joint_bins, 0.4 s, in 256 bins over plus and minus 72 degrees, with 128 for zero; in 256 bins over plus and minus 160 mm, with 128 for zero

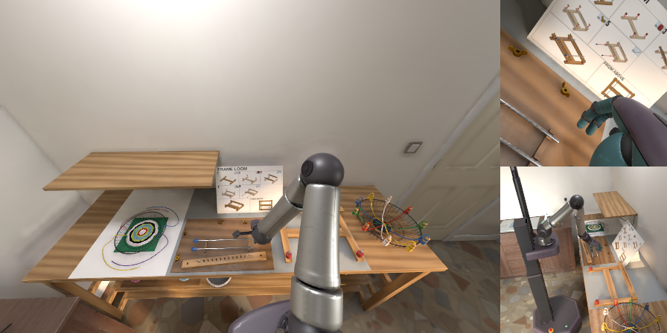R joints 22 51 29 125 33 -38 -38, 481 27 96, 1 -1 -100, 99 -11 1, 49, tips 15 15 124, 24 79 126, 6 79 125, -10 40 66, -21 40 59. Torso joints 849. Base. Camera 28 137 889, 78 -15 -60, -19 -98 0

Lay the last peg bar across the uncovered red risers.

101 141 136 125 147 107 132 132 128 128 128 128 128 128 128 128 128 128 128 128 128 128 128 128 128 128 128
